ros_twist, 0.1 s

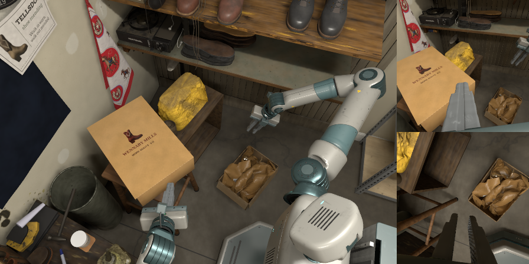R 306 -565 748, 28 6 -96, -95 -8 -29, 20. L 497 -54 1091, 26 -78 -56, -93 -37 8, 0. Camera 290 192 2000, 18 -46 -87, -94 -34 -2

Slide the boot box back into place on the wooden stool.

right_twist: {linear: {x: 0.174, y: 0.082, z: 0.044}, angular: {x: 0.44, y: -0.24, z: -0.36}}
right_gripper: {position: 0.013}
left_twist: {linear: {x: 0.127, y: 0.051, z: -0.187}, angular: {x: -0.06, y: 0.13, z: 0.26}}
left_gripper: {position: 0.000}
